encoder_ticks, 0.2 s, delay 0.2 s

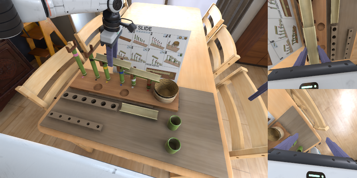R joints 124 71 -112 114 104 -94 88, 389 -343 972, 0 0 -100, -72 -70 0, 128. L joints 101 26 -110 64 99 -86 -55, 587 241 893, 0 14 -99, -100 1 0, 46. Torso joints 317. Base. Head 14 52. Camera 143 18 1279, 60 15 -79, 24 -97 0
3457,2854,770,3350,3227,973,3046,128,3197,2346,800,2780,3173,1072,1426,46,317,0,0,2048,2208,2639

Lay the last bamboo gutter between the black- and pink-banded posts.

3457,2854,770,3350,3227,973,3046,128,3196,2346,800,2780,3173,1072,1425,72,317,0,0,2048,2209,2638
